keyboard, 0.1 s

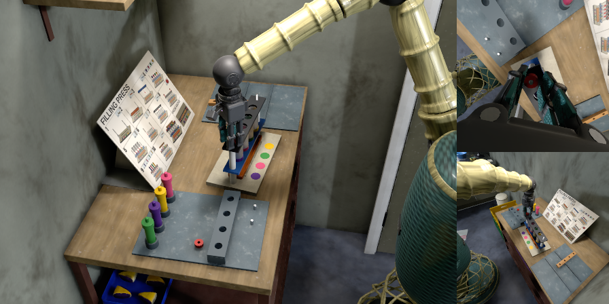R -23 943 1133, 0 100 -1, -47 1 88, 30. Camera 1140, -2 66 75, 100 3 0

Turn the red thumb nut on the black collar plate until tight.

> a5 s5 q1 x1
